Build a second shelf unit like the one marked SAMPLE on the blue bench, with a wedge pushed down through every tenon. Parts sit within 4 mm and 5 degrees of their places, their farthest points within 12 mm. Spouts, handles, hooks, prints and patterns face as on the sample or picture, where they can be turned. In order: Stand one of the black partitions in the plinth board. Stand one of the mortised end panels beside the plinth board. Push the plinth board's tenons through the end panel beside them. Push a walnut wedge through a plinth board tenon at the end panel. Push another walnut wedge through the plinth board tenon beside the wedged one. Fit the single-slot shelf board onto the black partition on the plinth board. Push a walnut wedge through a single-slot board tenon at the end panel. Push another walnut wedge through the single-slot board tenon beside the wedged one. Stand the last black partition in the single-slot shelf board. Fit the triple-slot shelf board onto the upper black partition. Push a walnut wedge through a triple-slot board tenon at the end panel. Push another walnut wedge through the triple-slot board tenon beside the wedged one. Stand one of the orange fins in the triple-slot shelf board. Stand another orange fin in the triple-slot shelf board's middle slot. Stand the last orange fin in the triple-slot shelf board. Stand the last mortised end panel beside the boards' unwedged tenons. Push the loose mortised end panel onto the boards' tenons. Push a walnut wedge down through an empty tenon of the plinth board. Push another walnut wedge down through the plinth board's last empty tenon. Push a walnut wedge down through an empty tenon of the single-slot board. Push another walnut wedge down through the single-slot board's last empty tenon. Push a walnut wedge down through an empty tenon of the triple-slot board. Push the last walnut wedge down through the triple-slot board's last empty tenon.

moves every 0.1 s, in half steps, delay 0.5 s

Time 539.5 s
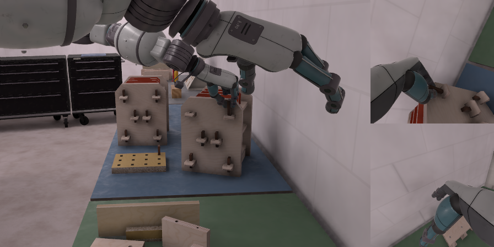C515 R544525397543572555578501438119t521486652i534629654m509630655e393486339 L539568575529582549405519524000t521455652i525432655m509444579e404503616

hold
L500502502
L502498500500500502500
L504498498504500508500
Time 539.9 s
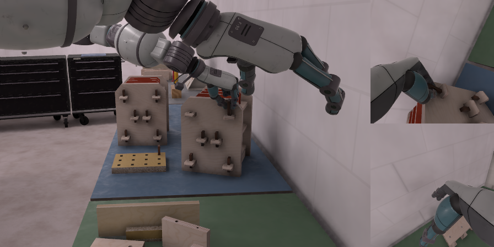C515 R544525397543572555578501438119t521486652i534629654m509630655e393486339 L539570575529582549405518524000t521455652i525432655m509444579e404504616

L508498496509500516500
L510500495511500521500
L510500493511502521500e530478461
L506504496507502514500
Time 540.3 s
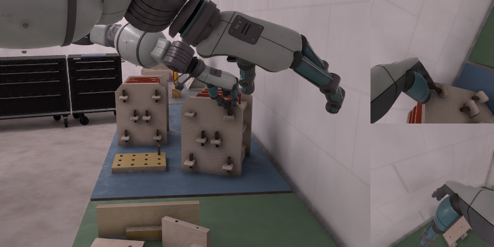C515 R544525397543572555578501438119t521486652i534629654m509630655e393486339 L539570575529582549405518524000t521455652i525432655m509444579e404504616

hold
hold
hold
hold
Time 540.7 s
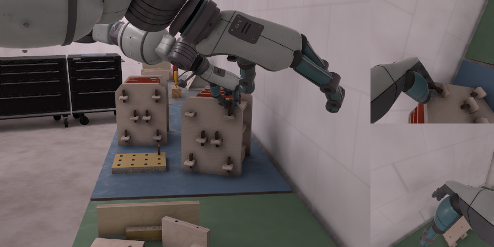C515 R544525397543572555578501437119t521486652i534629654m509630655e393486339 L540569575520582554403507525000t521455652i525432655m509444579e409500610

L500500498502500502500
L500502498506502504500
L500502498508504504500
L500502500508504502500
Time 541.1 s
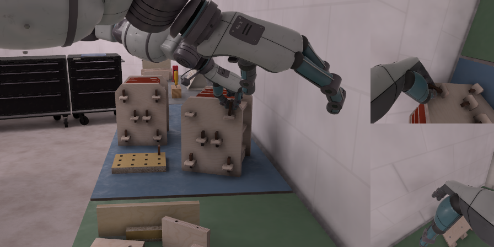C515 R544525397543572555578501438119t521486652i534629654m509630655e393486339 L541570575516581556404502526000t521455652i525432655m509444579e410499608

L500502502
L500504502
L502504500
hold
